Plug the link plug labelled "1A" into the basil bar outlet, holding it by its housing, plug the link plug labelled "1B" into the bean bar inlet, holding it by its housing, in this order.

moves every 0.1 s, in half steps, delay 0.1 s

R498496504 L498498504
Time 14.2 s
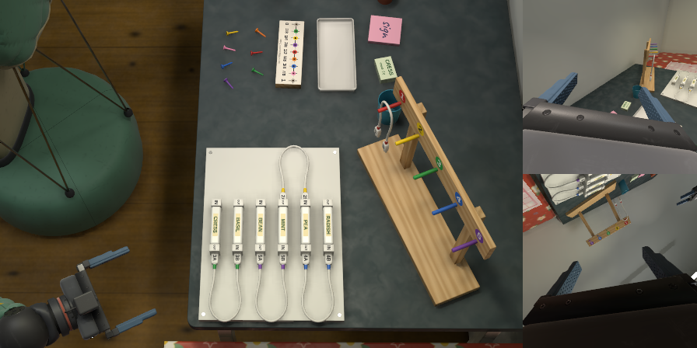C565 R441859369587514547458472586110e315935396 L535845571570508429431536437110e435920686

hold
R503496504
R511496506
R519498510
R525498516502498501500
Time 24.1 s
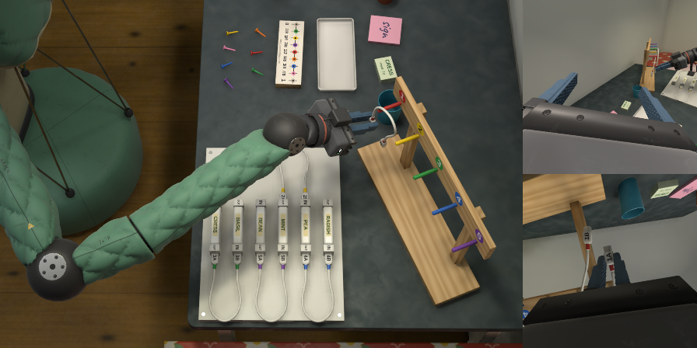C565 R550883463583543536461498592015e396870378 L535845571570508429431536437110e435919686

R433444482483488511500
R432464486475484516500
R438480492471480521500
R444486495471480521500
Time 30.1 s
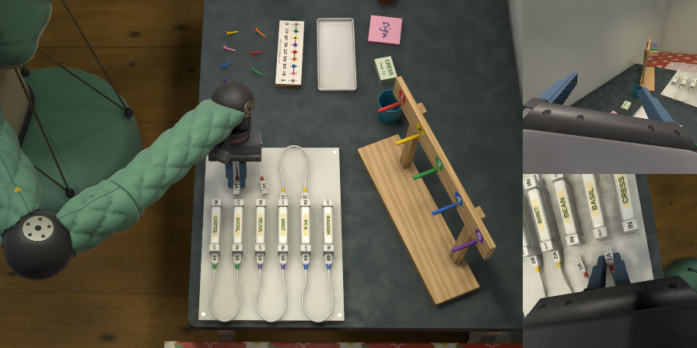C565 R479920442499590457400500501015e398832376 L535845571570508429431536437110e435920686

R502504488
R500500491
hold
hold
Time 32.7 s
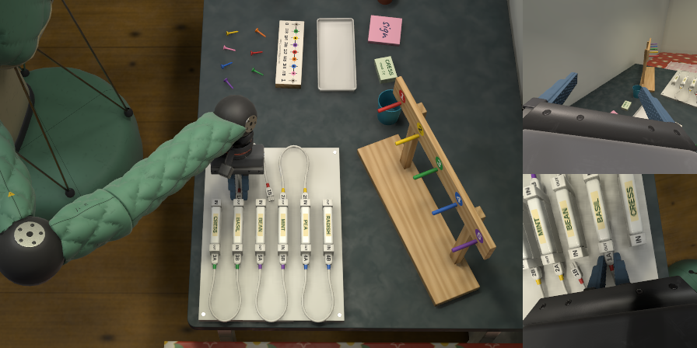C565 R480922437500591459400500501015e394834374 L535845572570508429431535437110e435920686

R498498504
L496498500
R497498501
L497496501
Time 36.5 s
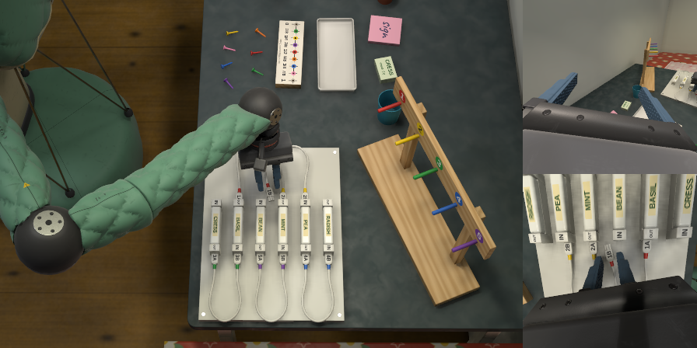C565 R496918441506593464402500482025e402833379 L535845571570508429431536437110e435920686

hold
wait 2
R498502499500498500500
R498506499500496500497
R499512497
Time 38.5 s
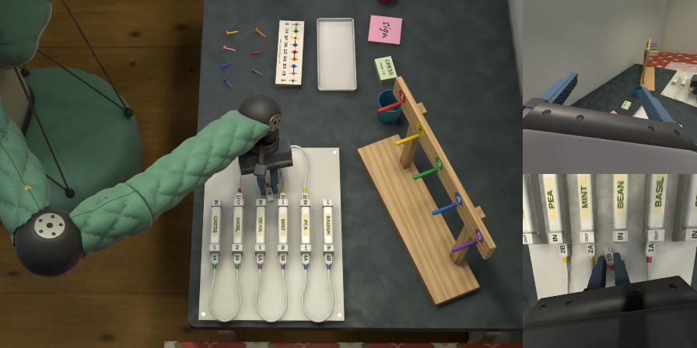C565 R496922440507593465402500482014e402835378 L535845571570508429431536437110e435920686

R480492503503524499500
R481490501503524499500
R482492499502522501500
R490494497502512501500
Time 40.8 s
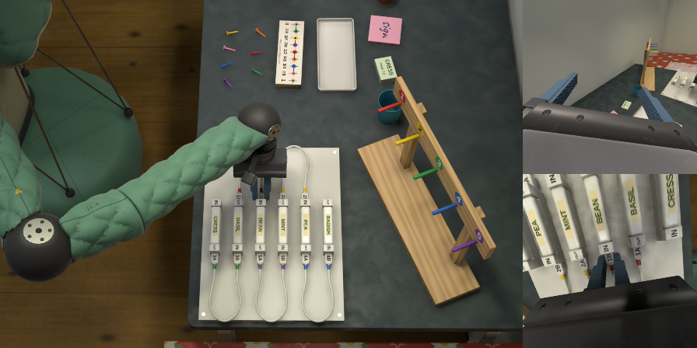C565 R492921436500595468400500501014e398835376 L535845572570508429431535437110e435920686

R499498502
hold
R497498501
L497498501
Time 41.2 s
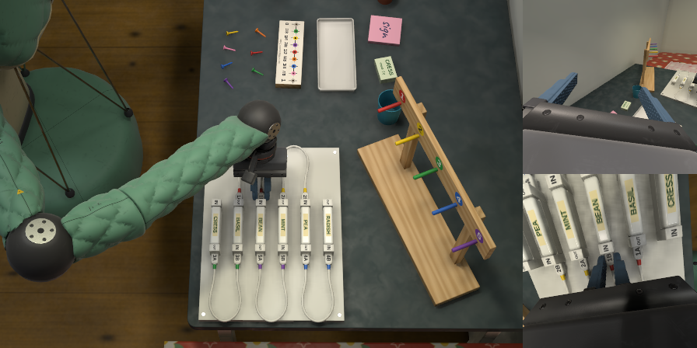C565 R492921436500594467400500502014e398835376 L535845571570508429431536437110e435920686

hold
hold
R496496503 L499496502
hold
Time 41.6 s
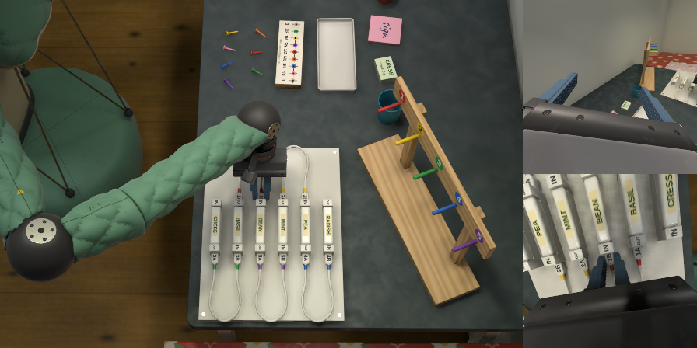C565 R492921436500594467400500501014e399835376 L535845571570508429431536437110e435920686

R498496504
hold
hold
R498496504500500500513
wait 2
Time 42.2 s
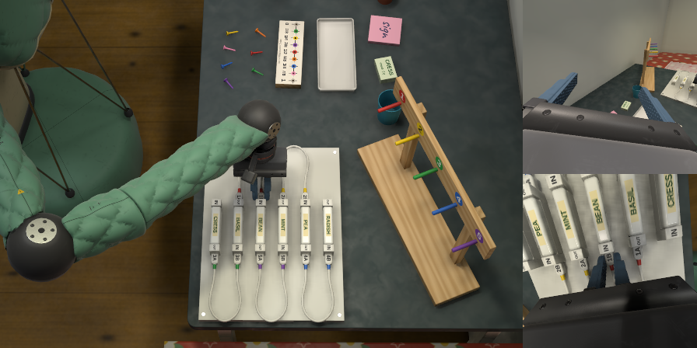C565 R492921436500594466400500502016e399835376 L535845571570508429431536437110e435920686

hold
R498494504
R498486504 L497498501
R498470508
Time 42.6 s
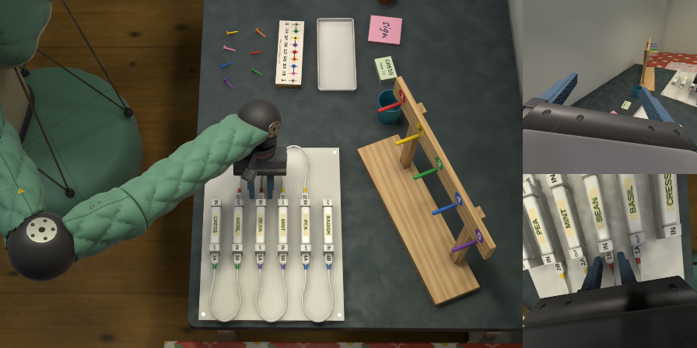C565 R492921437499594466400500502027e399835377 L535845571570508429431536437110e435920686

R498452512
R498436521500500500508
R500424530
R499418536500500500519e521470516
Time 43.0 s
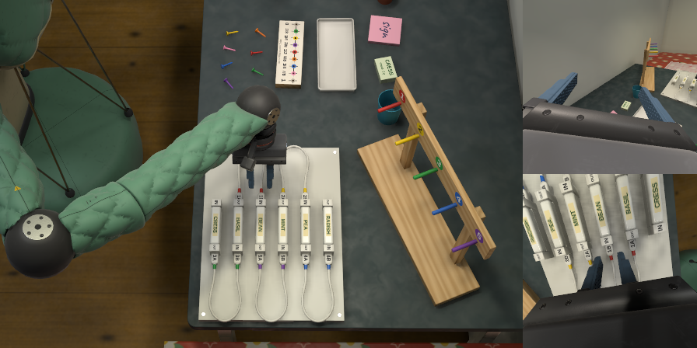C565 R492910440500594467400500502035e399832377 L535845571570508429431536437110e435920686

R499416540e524464519
R499428536500500500503e524470519
R499448527
R499470515
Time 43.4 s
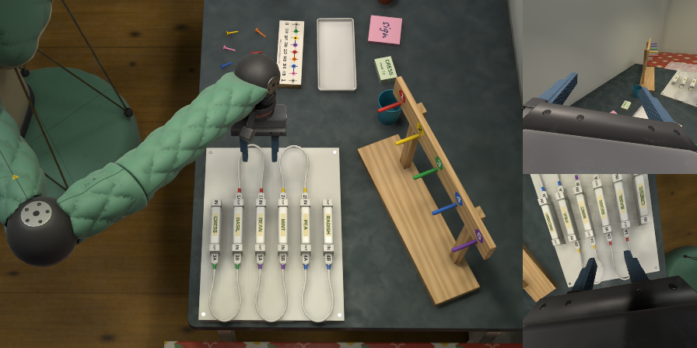C565 R492895448500594467400500501049e401824379 L535845571570508429431535437110e435920686

R497486505
hold
hold
hold
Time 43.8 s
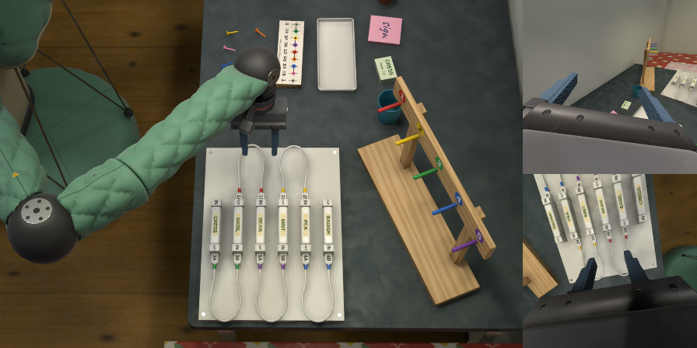C565 R492892449500594467400500501049e402823380 L535845571570508429431536437110e435920686

hold
hold
hold
hold
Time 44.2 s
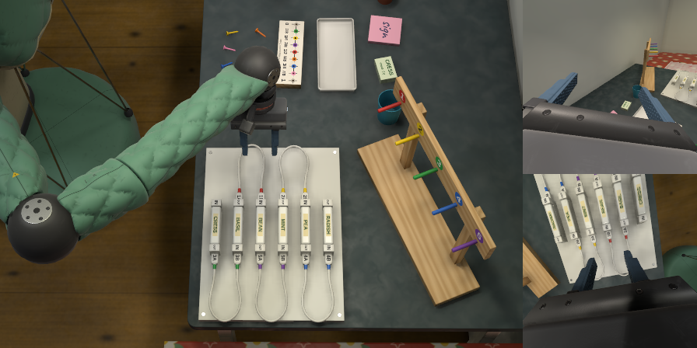C565 R492892449500594467400500501049e402823380 L535845571570508429431536437110e435920686

hold
hold
hold
hold
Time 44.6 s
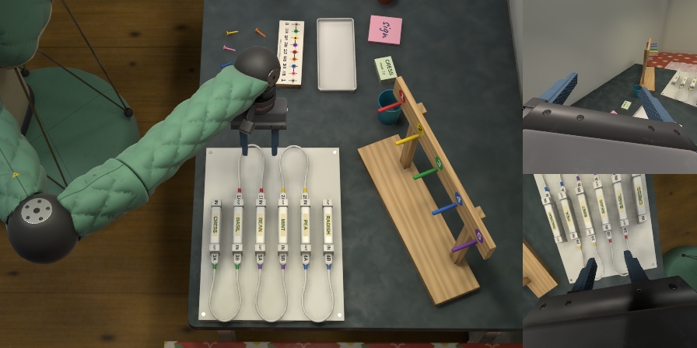C565 R492892449500594467400500501049e402823380 L535845571570508429431536437110e435920686

done
